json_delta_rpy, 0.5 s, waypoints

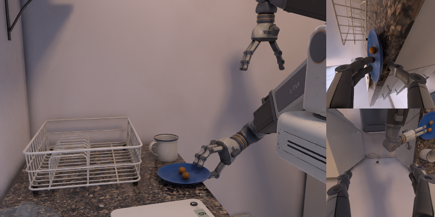R 574 63 329, 0 0 -100, 0 100 0, 126, tips 0 -75 146, 12 74 147, -12 74 147. L 439 331 16, -32 87 -37, 14 -35 -93, 32, tips 0 24 146, 12 -25 147, -12 -25 147. Camera -417 645 372, 96 -21 -18, -22 -98 0

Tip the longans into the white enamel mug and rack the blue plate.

{"right": {"position": {"x": 0.0, "y": 0.2, "z": 0.0}}, "left": {"position": {"x": -1.9, "y": 4.2, "z": 1.4}, "rotation": {"roll": 3.7, "pitch": 1.4, "yaw": 0.0}, "grip": 0.11, "thumb": {"thumb_x": 0.0, "thumb_y": -11.3, "thumb_z": 0.0}, "index": {"index_x": 0.0, "index_y": 9.2, "index_z": 0.0}, "middle": {"middle_x": 0.0, "middle_y": 9.2, "middle_z": 0.0}}}
